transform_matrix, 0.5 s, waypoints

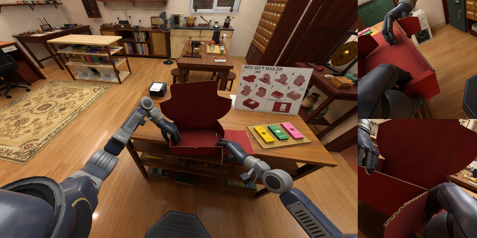R 433 -139 861, 27 51 -82, 83 30 47, 37, tips 14 19 124, 21 70 125, 4 72 125, -10 76 123, -27 70 109. L 455 106 850, -31 -9 -95, 6 99 -11, 3, tips 19 -51 122, 21 -70 125, 4 -68 125, -13 -67 122, -27 -65 109. Base. Camera 113 11 1392, 70 10 -71, 14 -99 0
right matrix: -0.478 0.834 0.275 0.433 0.809 0.296 0.508 -0.139 0.343 0.465 -0.816 0.861; gripper: 0.037; thumb: 0.014 0.019 0.124; index: 0.021 0.070 0.125; middle: 0.004 0.072 0.125; ring: -0.010 0.076 0.123; little: -0.027 0.070 0.109
left matrix: -0.950 0.060 -0.307 0.455 0.092 0.992 -0.091 0.106 0.299 -0.114 -0.947 0.850; gripper: 0.003; thumb: 0.019 -0.051 0.122; index: 0.021 -0.070 0.125; middle: 0.004 -0.068 0.125; ring: -0.013 -0.067 0.122; little: -0.027 -0.065 0.109
base: 0.000 0.000 0.000

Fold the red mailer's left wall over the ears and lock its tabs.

right matrix: -0.610 0.751 0.253 0.435 0.780 0.513 0.359 -0.158 0.140 0.416 -0.899 0.912; gripper: 0.050; thumb: 0.015 0.014 0.124; index: 0.021 0.080 0.125; middle: 0.004 0.080 0.125; ring: -0.013 0.080 0.122; little: -0.027 0.079 0.109
left matrix: -0.951 0.055 -0.305 0.455 0.084 0.993 -0.082 0.111 0.299 -0.104 -0.949 0.849; gripper: 0.000; thumb: 0.021 -0.082 0.101; index: 0.020 -0.043 0.116; middle: 0.004 -0.057 0.120; ring: -0.012 -0.060 0.120
